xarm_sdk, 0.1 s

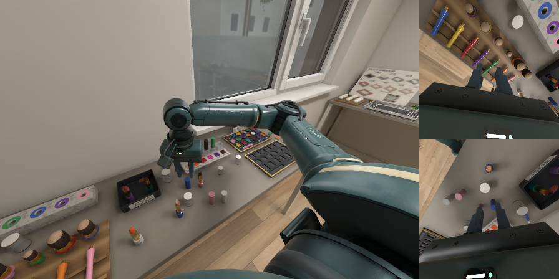R 402 -150 122, 2 0 -100, 57 82 1, 27. L 385 302 162, 1 0 -100, 51 -86 1, 30. Base. Camera 103 -48 470, 69 -45 -57, -54 -84 0
right.set_servo_cartesian([402.0, -149.7, 121.6, 179.5, 0.9, 145.3])
right.set_gripper_position(211)
left.set_servo_cartesian([385.2, 302.2, 161.8, 179.5, -0.5, 30.7])
left.set_gripper_position(229)
base.move(0.0, 0.0, 0.0)

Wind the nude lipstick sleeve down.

right.set_servo_cartesian([369.4, -113.1, 117.9, 179.8, 0.7, 154.9])
left.set_servo_cartesian([385.2, 302.3, 161.8, 179.5, -0.5, 30.7])
base.move(0.1, 0.0, 0.0)
